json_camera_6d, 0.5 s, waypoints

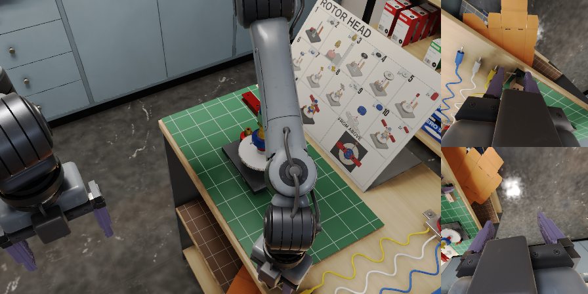R -207 128 544, 0 66 75, -88 36 -31, 94. L 105 256 763, 1 66 75, -79 -46 41, 43. Base. Camera 1619, 0 -66 -75
{"right": {"position": [-0.207, 0.128, 0.544], "rotation": [0.476, 0.659, -0.582, -0.879, 0.360, -0.311], "gripper": 0.094}, "left": {"position": [0.105, 0.256, 0.763], "rotation": [-0.617, 0.596, -0.514, -0.787, -0.461, 0.410], "gripper": 0.043}, "base": [0.000, 0.000, 0.000]}

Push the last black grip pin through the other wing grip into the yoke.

{"right": {"position": [-0.207, 0.128, 0.544], "rotation": [0.476, 0.659, -0.582, -0.879, 0.360, -0.311], "gripper": 0.094}, "left": {"position": [0.105, 0.266, 0.773], "rotation": [-0.618, 0.595, -0.514, -0.786, -0.461, 0.411], "gripper": 0.043}, "base": [0.000, 0.000, 0.000]}
